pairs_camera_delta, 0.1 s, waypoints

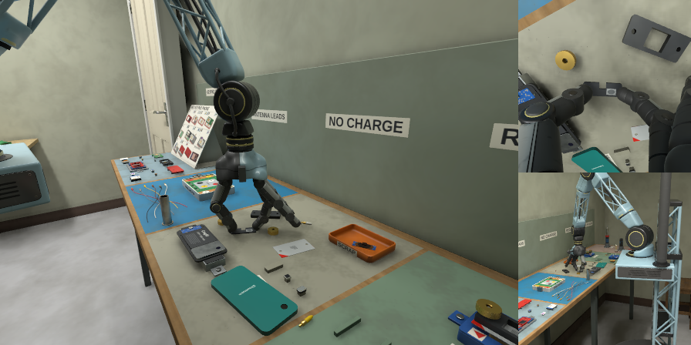R -35 118 647, 4 96 28, 99 -6 8, 35, tips 0 -30 176, 30 115 166, 0 28 178, -30 117 164. Camera 316, -4 -96 -28

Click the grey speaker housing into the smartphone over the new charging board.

position x=+0 y=+1 z=+0 rotation rx=-0.2 ry=-0.7 rz=-0.2 grip=-15 thumb thumb_x=+0 thumb_y=+22 thumb_z=-8 index index_x=+0 index_y=-7 index_z=+4 middle middle_x=+0 middle_y=-32 middle_z=-13 ring ring_x=+0 ring_y=-7 ring_z=+5
